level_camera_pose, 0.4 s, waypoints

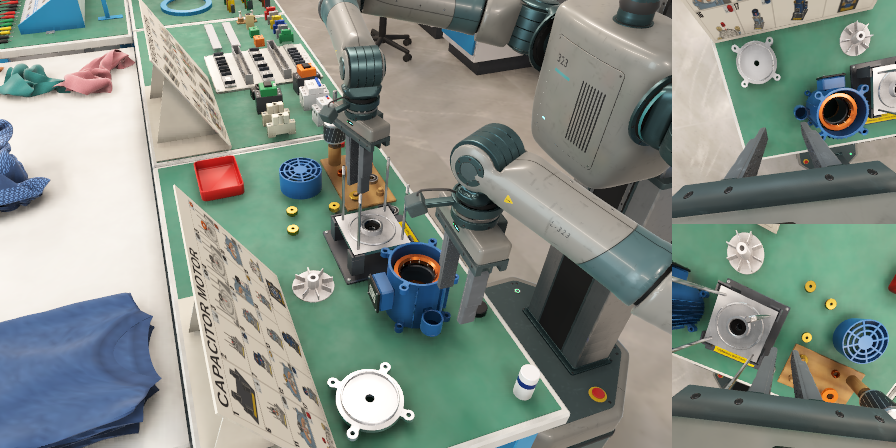R 50 699 932, 0 100 -1, -57 1 82, 26. L 187 644 566, 0 100 1, -27 -1 96, 62. Base. Camera 1621, 0 66 75, 100 0 0
R512675483500600499443501582026 L547661392500600501473499596062 B500500500

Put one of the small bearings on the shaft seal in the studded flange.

R526681491500600500401500511026 L547661391
